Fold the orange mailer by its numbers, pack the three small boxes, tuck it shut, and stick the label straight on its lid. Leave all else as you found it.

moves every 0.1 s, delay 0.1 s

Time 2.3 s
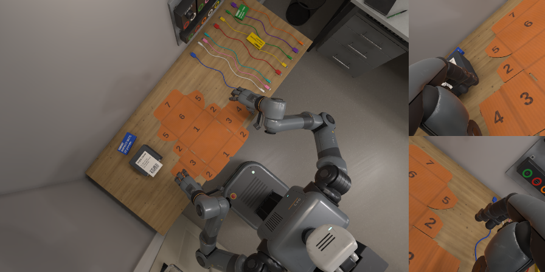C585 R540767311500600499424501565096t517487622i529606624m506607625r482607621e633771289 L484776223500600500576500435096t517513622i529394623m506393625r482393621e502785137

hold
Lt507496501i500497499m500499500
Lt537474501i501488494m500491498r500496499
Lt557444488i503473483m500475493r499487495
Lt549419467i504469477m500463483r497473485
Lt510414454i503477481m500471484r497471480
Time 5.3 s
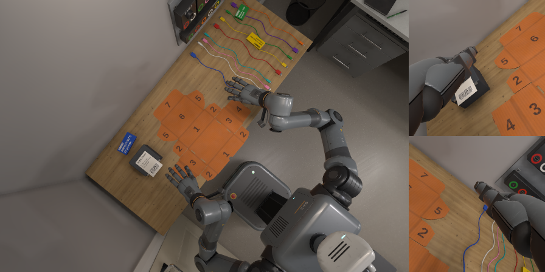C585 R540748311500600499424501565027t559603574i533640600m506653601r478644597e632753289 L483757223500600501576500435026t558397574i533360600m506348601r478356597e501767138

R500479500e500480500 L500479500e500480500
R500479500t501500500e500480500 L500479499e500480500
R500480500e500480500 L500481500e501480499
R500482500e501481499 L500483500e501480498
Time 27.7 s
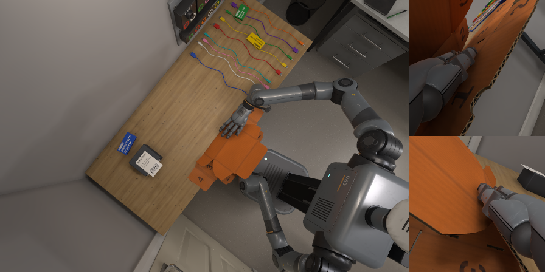C585 R542813292500594465424477439029t556604574i533644595m506653601r478644597e641740320 L539823259478592533522538410027t557396574i533357596m506348602r478356597e585767141

Rt511495500i499495505 Lt503501500m500503504
Rt512495500i499495506 Lm500503503
Rt513494500 Lt501500500m500502503
Rt513494500 Lt501501500m500502502
Ri499495506
Rt507497501 Lt499500500m500504504
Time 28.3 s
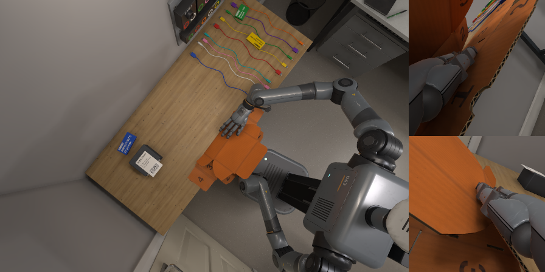C585 R542812292499594465424477439030t559602574i533644595m506653601r478644597e641740320 L539823258478592533522538410028t558396574i533357596m506347602r478356597e585766141

Rt507497501i499494506 Lt497499500m500502502
Rt506497501i499495506 Lt503501500i499509509m500502502
Ri499494506 Lt502501500
Rt506497500 Lt503502500
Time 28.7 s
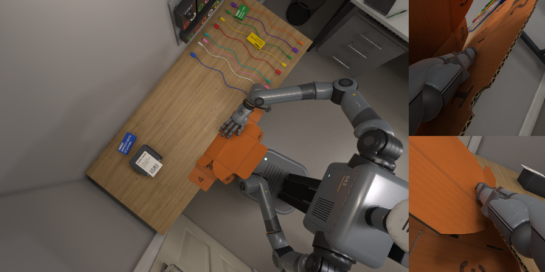C585 R542812292499594465424477439030t559602574i533643596m506653601r478644597e641740320 L539823258478592533522538410028t557396574i533357596m506348602r478356597e585766141

hold
Rt505498500 Lt504502500m500502502
Lt506503500
Rt502500500 Lt507503500i499510510
Lt501500501
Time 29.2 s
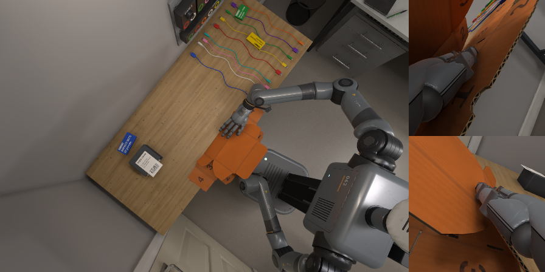C585 R542812292499594465424477439030t559602574i533643596m506653601r478644597e641740320 L539823259479592533522537410029t559398573i533357596m506348602r478356597e585766141

Rt500500501i499494507 Lt500499501
Rt502499500
Rt501499500 Lt501501500m500501501
Ri499493507 Lt502501500
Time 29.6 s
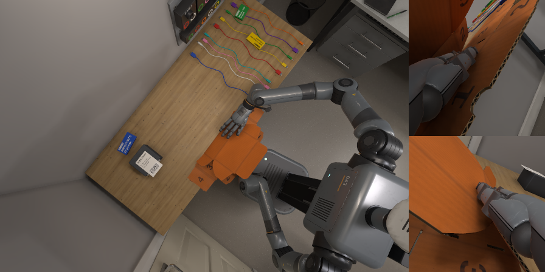C585 R543812292499594465424477439029t558603573i533644596m506653601r478644597e641740320 L539823259479592533522537410028t558397574i533357596m506348602r478356597e585766141

Rt502499501
Ri499493508 Lt501500500
Rt494502501i499493508
Rt498500501
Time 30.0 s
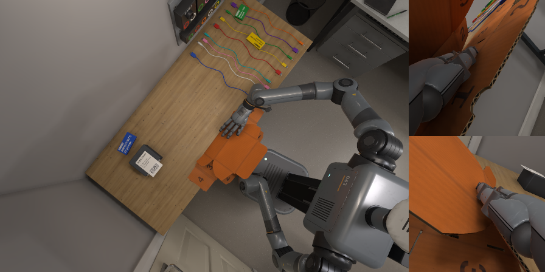C585 R543812292499594465424477439029t558603574i533643596m506653601r478644597e641740320 L539823259479592533522537410028t558397574i533357596m506348602r478356597e585766141

Rt497501500i499493507 Li498510510
Rt497501500
Rt498501500 Li498511510
Rt497500501
Rt497500501i499492508
Lt502501501i498511511m500501502
Rt499500500
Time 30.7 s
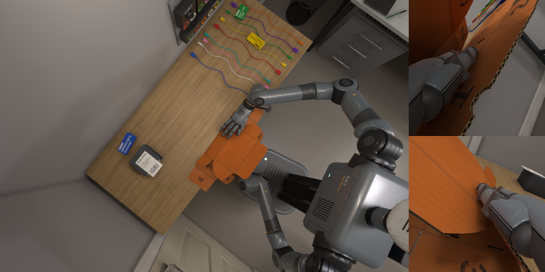C585 R543812292499594465424476439029t557603574i533643596m506653601r478644597e641740320 L539823259478592533522537410028t558397574i533357596m506348602r478356597e585766141

Lt503502501
Lt500501500i498511511m499500500
Lt501501500
Rt501500500 Lt502501500
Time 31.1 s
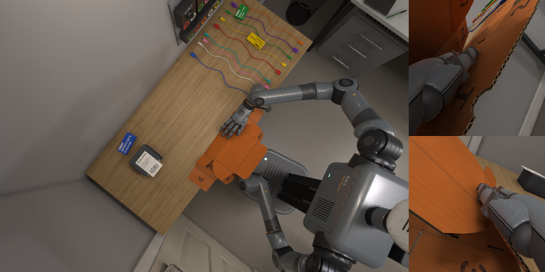C585 R543812292499594465424476439029t557603574i533643596m506653601r478644597e641740320 L539823259479592533522537410028t558397574i533357596m506347602r478356597e585766141

Rt501500500 Lt504501500
Rt500501500 Lm500500499
Rt499500500i499492509 Lt501500500
Rt496501500 Lm500501501
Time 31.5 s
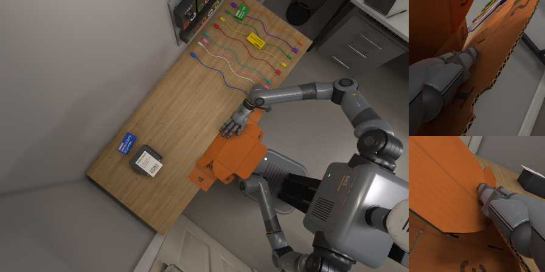C585 R543813292499594465424477439028t556604574i533643596m506653601r478644597e641740320 L539823259479592533522537410028t558397574i533357596m506347601r478356597e585766141

Rt497500500 Lm500500501
Rt496501501 Lt503501500
Ri499492508
Lm500501500
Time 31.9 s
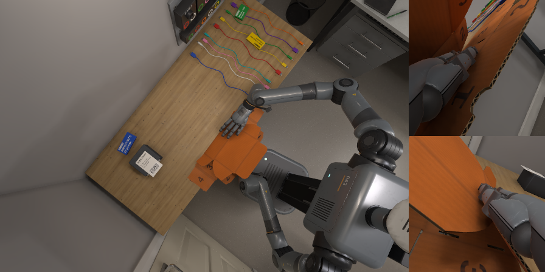C585 R543812292499594465424476439028t555604574i533643596m506653601r478644597e641740320 L539823259479592533522537410028t558397574i533357596m506347601r478356597e585766141

Rt496501500 Lt503502500m500503503
Rt497501500i499492508 Lt503501500m500501501
Lt502501500m500500499
hold
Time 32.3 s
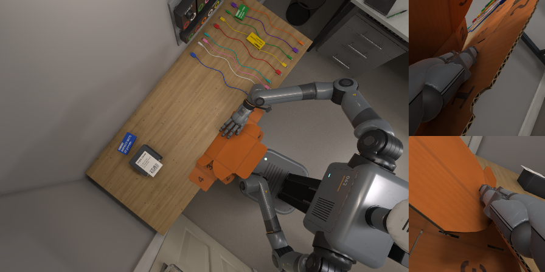C585 R543812292499594465424476439027t553605574i533643596m506653601r478644597e641740320 L539823259479592533522537410028t559397574i533357596m506347602r478356597e585766141

hold
Li498511512
Rt499500500 Lt501501500m500500501
Li498512512
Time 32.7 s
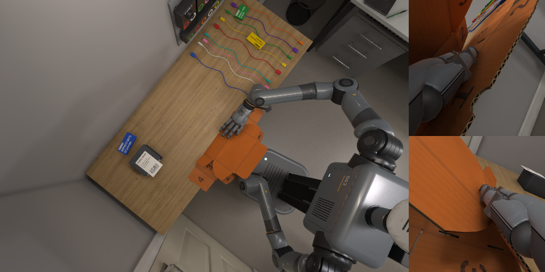C585 R543812292499594465424476439027t553605574i533643596m506653601r478644597e641740320 L539823259479592533522537410029t558397574i533357596m506347601r478356597e585766141

Lt501500500i498513513
Lt500500501
Rt498500500 Lt499499501i498513512
Lt501500500
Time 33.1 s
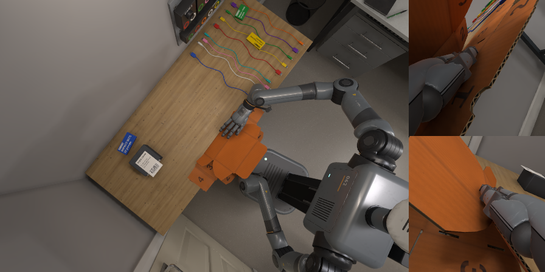C585 R543812292499594465424476439027t553605574i533643596m506653601r478644597e641740320 L539823258478592533522538410028t558397574i533357596m506347601r478356597e585766141

Rt498501500i499491509
Lt503501500i498511511
Li498512511
Rt499500500
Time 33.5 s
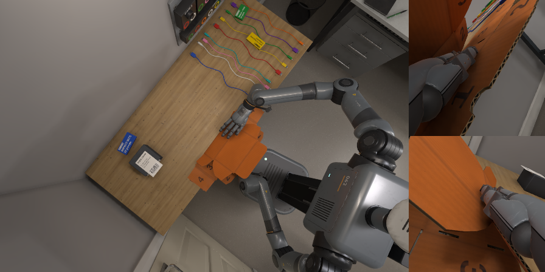C585 R543812292498594465424476439027t552605574i533643596m506653601r478644597e641740320 L539823259478592533522538410028t558397574i533357596m506347601r478356597e585766141

Li498512511
Rt500500501 Lt502501500
Lt501501500
hold
Rt503498500
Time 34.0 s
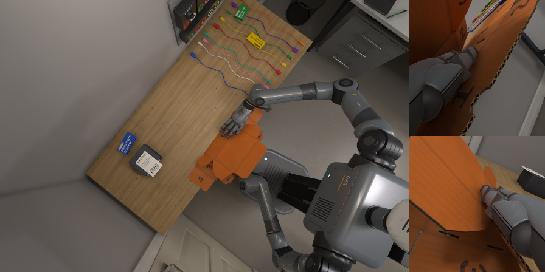C585 R543812292499594465424476439026t551605574i533643596m506653601r478644597e641740320 L539823259479592533522537410028t559397574i533357596m506347601r478356597e585766141

Rt504498500 Li498512512
Rt503499500 Lt499500501i498512512
R502506501 Li498512512
R495499504502499501500 Lt498499500
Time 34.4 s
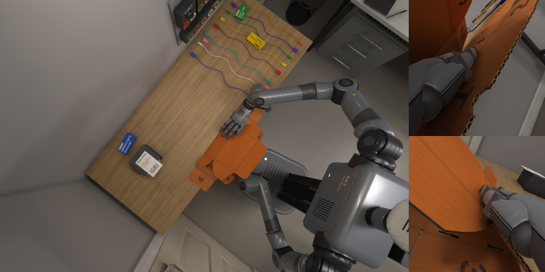C585 R543812292499594465424476439027t552605574i533643596m506653601r478644597e641740320 L539823259479592533522537410029t558397574i533357596m506347601r478356597e585766141

R486491508500501504500t504498500 Lt501500500
R480487513502502506500t505498499 Lt501500500
R477486516504503508500i499496504e494495504
R477487517504503509500i501506494
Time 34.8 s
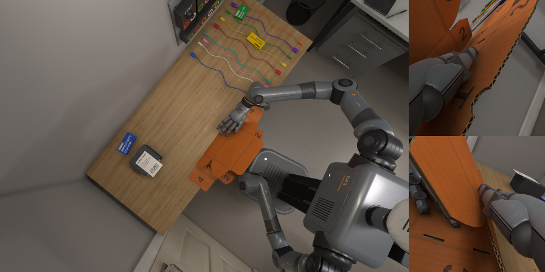C585 R538809295493594465424473441024t555604574i532635604m506653601r478644597e640740320 L539823259478592533522537410028t558397574i533357596m506347601r478356597e585767141

R478490519504503509500t503499500i501508492
R479494519505502507500
R480497518505502506500t501500500i500503496
R481498517504502505500t497502501
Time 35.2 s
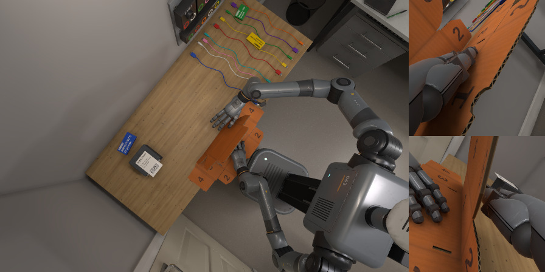C585 R527804303479594473426467442029t559603574i533642598m506653601r478644597e635740320 L539823259478592533522537410028t558397574i533357596m506347601r478356597e585767141

R483501516503501504500t498501501i500501499
R484502514502501503500t500500501
R487503512501501502500t501500500
R493503508t501500500
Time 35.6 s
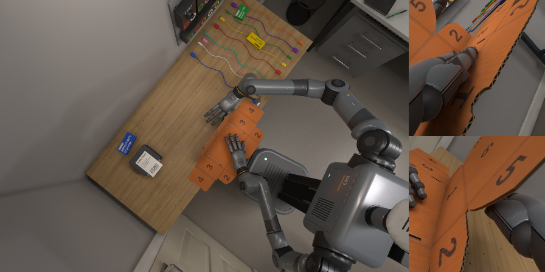C585 R520804309474594477427465442029t558603574i533643596m506653601r478644597e629741318 L539823259478592533522537410028t558397574i533357596m506347601r478356597e585767141

hold
R499501501t499500500
Rt497501500 Lt502501500
R502501499
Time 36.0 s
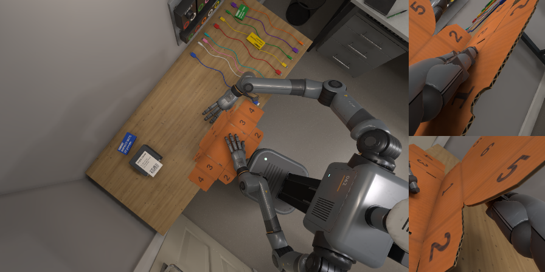C585 R518804311473594477427465442029t560602574i533643596m506653601r478644597e628741318 L539823259478592533522537410028t558397574i533357596m506347601r478356597e585767141

R513500489499499498500t499501500 Lt501501500
R525499478497498495500e522495508
R528501476495497494500
R525505478495497493500t498501500
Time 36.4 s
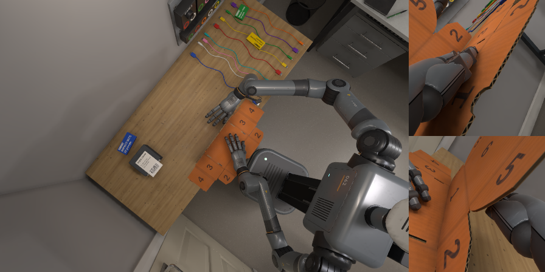C585 R526804304478594474426467441028t558603574i533643596m506653601r478644597e636739320 L539823259478592533522538410029t558397574i533357596m506347601r478356597e585767141

R523509480495497492500t497501500 Lt501500500
R521511482495496491500 Lt499499500
R520514485496496491500t501500500 Lt501500500
R518515488498497492500t504498499 Li498513512
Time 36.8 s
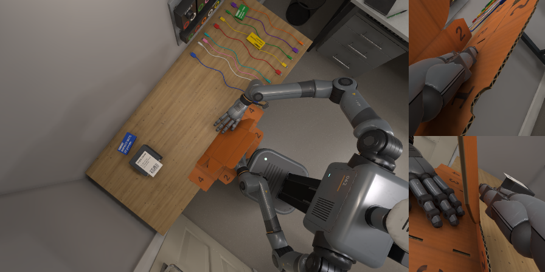C585 R536807296491594467425471440027t554605574i533643596m506653601r478644597e640740320 L539823259478592533522537410028t558397574i533357596m506347601r478356597e585767141

R516515491499497494500 Li498513512
R513513494500497496500t504499500 Li498513512
R510511497502498498500t496502500 Li498513512
R508508499503498499500t501499500 Li498513512
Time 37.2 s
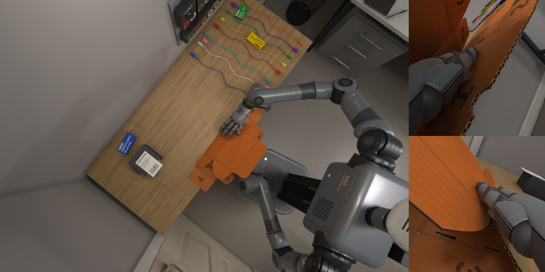C585 R543812292499594465425476438029t559603574i533644595m506653601r478644597e641740320 L539823259478592533522538410028t558397574i533357596m506347601r478356597e585767141

R505507499t500499500i500498502
Rt503498500i500497503
Rt501498501 Li498513512
Rt502498501i500498503 Li498513512
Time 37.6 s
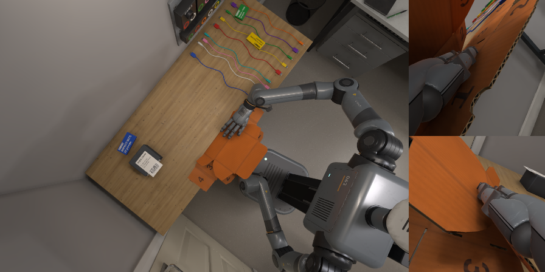C585 R544813292500594465425477438029t557603573i534645593m506653601r478644597e641740320 L539823259478592533522537410028t558397574i533357596m506347601r478356597e585767141

Rt503498501i500498503 Lt500501500
Rt502499501i500497504 Li498513513
Ri499496505 Lt500500501i498513513
Rt502500501 Lt504501501i498513513
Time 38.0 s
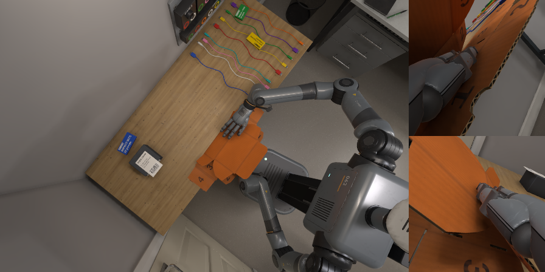C585 R544812292499594465425476438030t557603574i534644594m506653601r478644597e641740320 L539823259478592533522537410029t558397574i533357596m506347601r478356597e585767141

Ri499496505 Lt502501500
Ri499495506 Lt499500500i498513512
Lt500501500i498513512
Rt503499500 Lt499500500i498513512
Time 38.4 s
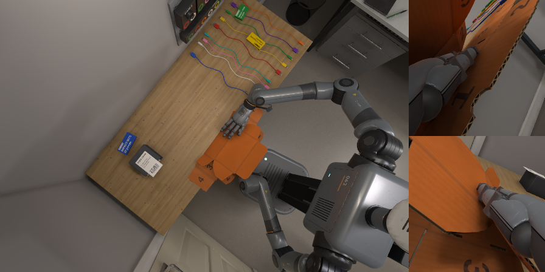C585 R544812292499594465425476438029t557604574i533644595m506653601r478644597e641740320 L540823259478592533522538410029t559397574i533357597m506347601r478356597e585767141

hold
Rt504498500 Lt498499500
Lt500499500
Ri499494506 Lt499499500
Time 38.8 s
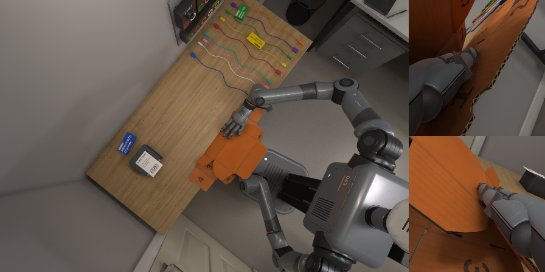C585 R544813292499594465425476438029t557604574i534644595m506653601r478644597e641740320 L540823259478592533522538410028t558397574i533357597m506347601r478356597e585767141

Rt502499501 Li498513512
Rt505498501 Lt501501500i498513512
Rt504498501i499494507 Li498513512
Ri499494507 Lt500501500i498513512
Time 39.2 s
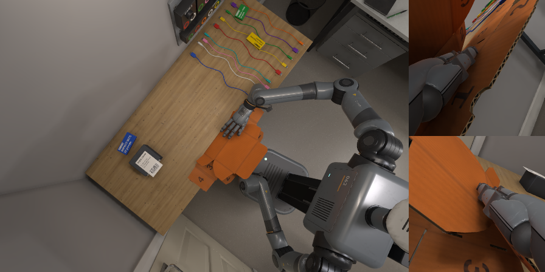C585 R544813292499594465425476438029t557604574i533644595m506653601r478644597e641740320 L539823259478592533522538410028t558397574i533357596m506347601r478356597e585767141

Lt499500500i498513512
Rt505498500 Lt500500501i498513512
Rt504499500i499493507 Lt499499500i498513512
Li498513512
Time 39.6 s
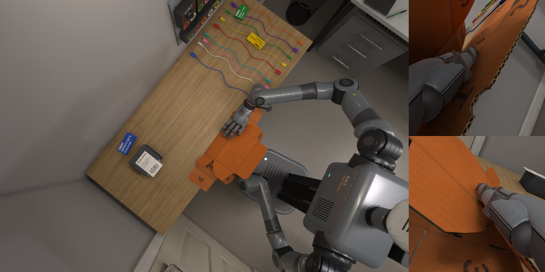C585 R544812292499594465425476438029t557603574i533643596m506653601r478644597e641740320 L539823259478592533522537410028t558397574i533357596m506347601r478356597e585767141

Rt505498500
Rt506498500i499493508
Li498513513
Li498513513
Lt500501501i498513513
Ri499492508 Li498513513
Li498513513
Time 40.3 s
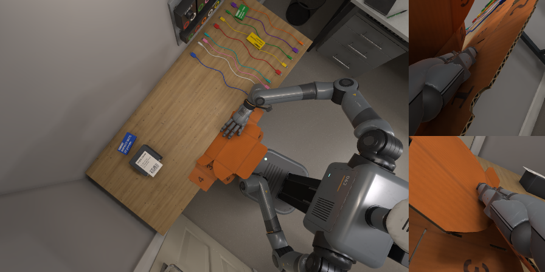C585 R544813292499594465425476438029t557604574i533644596m506653601r478644597e641740320 L539823259478592533522538410028t558397574i533357596m506347601r478356597e585767141

Lt499500500i498513512
Rt506498500i499492509 Li498512512
Li498512511
Lt499499500
Ri499492508 Lt498499500i498512511
Ri499491509 Lt499499500i498512512
Ri499492508 Lt499500500i498513512
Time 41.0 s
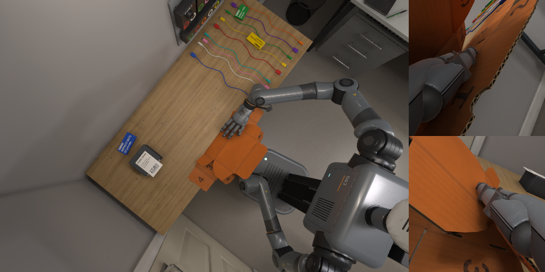C585 R544813292499594465425476438029t558603574i533643596m506653601r478644597e642740320 L540823259478592533522538410028t557397574i533357596m506347601r478356597e585767141

Ri499491509 Li498513512
Li498513512
Lt499500500i498513512
Li498513512
Rt504498500 Li498513512
hold
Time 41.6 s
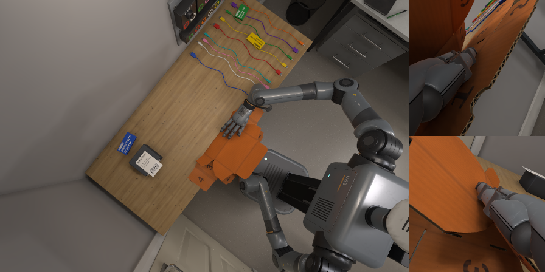C585 R544813292499594465425476438029t559603574i533643596m506653601r478644597e642740320 L539823259478592533522537410028t557397574i533357596m506347601r478356597e585767141

Lt499499500i498513513
Lt498499500i498513513
Lt496499500i498513513
Lt497500500i498513513
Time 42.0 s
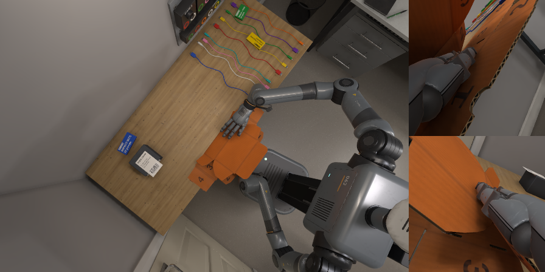C585 R544813292499594465425476438029t559603574i533643596m506653601r478644597e642740320 L539823259478592533522537410028t556396574i533357596m506347601r478356597e585767141

Lt499500500i498514513
Ri499491510 Lt499500500i498513513
Lt500499500i498513513
Ri499490510 Li498514513
Lt499500500i498513513
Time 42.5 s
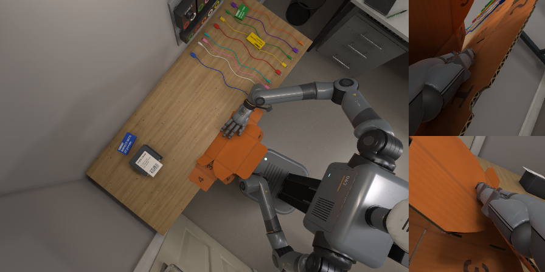C585 R544813292499594465425476438029t559603574i533643596m506653601r478644597e642740320 L539823258478592533522537410027t554395574i533357596m506347601r478356597e585767141

Rt504498500 Lt500501500i498513513
Rt501499500i499491509 Li498514513
Lt499500500i498514513m500501501
Rt503499500i499490509 Li498514513
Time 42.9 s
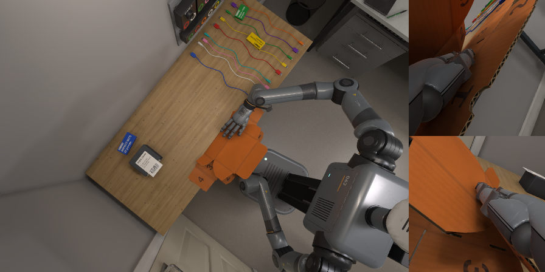C585 R544812292499594465425476438030t559602574i533643596m506653601r478644597e642740320 L539823259478592533522538410027t553396574i533357596m506347601r478356597e585767141

Lt499499500i498514513
Rt501500500 Lt499499500i498514513
Rt500500501 Lt500499500i498514513
Rt499500501 Lt502500500i498514513
Rt498501501 Lt505502500i498514513
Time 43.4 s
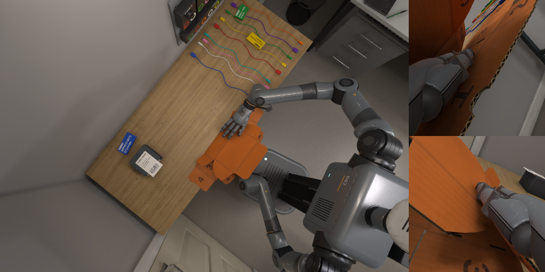C585 R544812292499594465425476438029t559603574i533643596m506653601r478644597e642740320 L539823259478592533522538410027t554395574i533357596m506347601r478356597e585767141

R501506502503499499500t497501500i499490510 Lt502501500i498514513
R494499504502500501500t496501500 Lt502501500i498514513
R485491508501501503500 Lt503501500i498514513
R479487513502502506500t497501500e493495503 Li498514513
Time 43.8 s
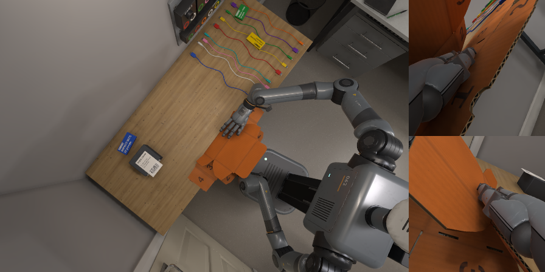C585 R542811292497593465425474439026t555604574i533639601m506653601r478644597e641740320 L539823259478592533522537410027t556396574i533357596m506347601r478356597e585767141

R477486516504503508500t501500500i499496504 Lt503501500i498514513
R478488518505504508500t500501500i500504497 Li498514513
R478490518504503508500i501508493 Li498514513
R479493518504502507500t502499500i501508492 Li498514513
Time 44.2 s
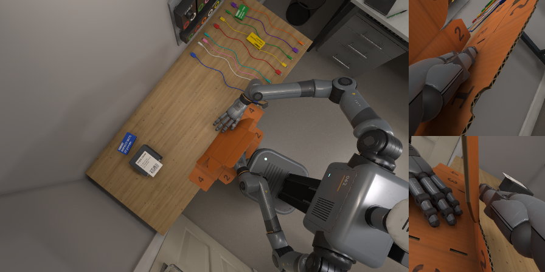C585 R532805299485594470425469441024t555604574i532636604m506653601r478644597e639739321 L539823259478592533522538410028t558397574i533357596m506347601r478356597e585767141

R480496517504502506500t503499500 Li498514513
R481498516504502505500i500502497 Li498514513
R482501516503501504500 Li498514513
R484503515502501503500i500501499 Li498514513
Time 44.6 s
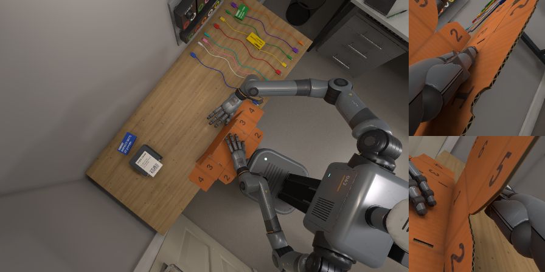C585 R524803306476594475427466441028t558603574i533642597m506653601r478644597e634740320 L539823259478592533522538410028t558397574i533357596m506347601r478356597e585767141

R487503512501501502500t501500500 Li498514513
R493502507501501501500 Li498514513
R497501503t499500500 Li498514513
Rt497501500 Lt501501501i498514513
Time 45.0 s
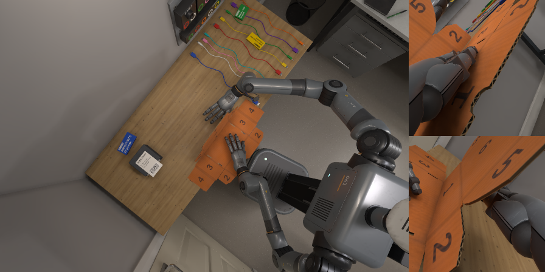C585 R519804310474594477427465441029t560602574i533643596m506653601r478644597e629741318 L539823259478592533522538410028t558397574i533357596m506347601r478356597e585767141

Li498514513
Rt499501500 Li498514513
Li498514513
R499502501 Li498514512
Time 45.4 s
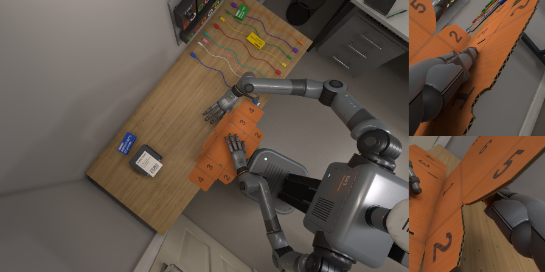C585 R519804310474594477427465441029t559603574i533643596m506653601r478644597e629741318 L540823259479592533522538410028t558397575i533358597m506347602r478356597e585767141

Lt501500500i498514512
R499502501 Li498513512
Li498514513
Rt498501500 Lt503501499i498514513
